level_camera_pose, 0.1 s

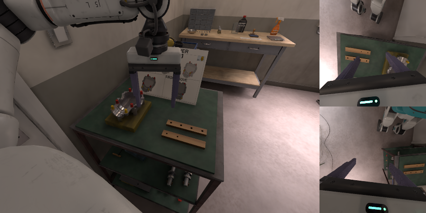R 404 187 41, 0 100 0, -83 0 56, 128. L -13 264 327, 0 100 0, -100 0 3, 100. Base. Head 34 41. Camera 1359, 0 65 76, 100 0 0
R601547260500600500417500556128 L497566332500600500400500503100 B500500500 E500500

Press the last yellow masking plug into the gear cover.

done
